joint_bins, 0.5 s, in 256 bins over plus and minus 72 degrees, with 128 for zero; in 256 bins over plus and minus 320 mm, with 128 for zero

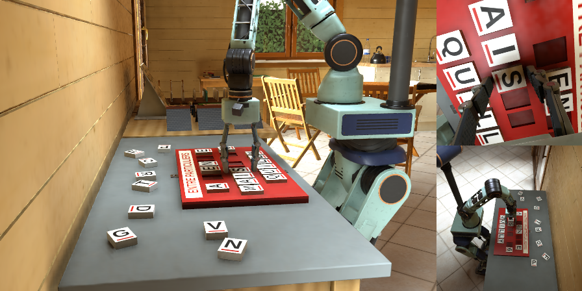R joints 18 35 41 134 -53 28 -24, 351 105 33, 0 0 -100, 100 1 0, 66. Torso joints 369. Base. Camera 550 1231 359, -12 -97 -23, -99 12 0

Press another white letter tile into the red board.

124 126 133 121 141 136 135 122 128 128 128 128
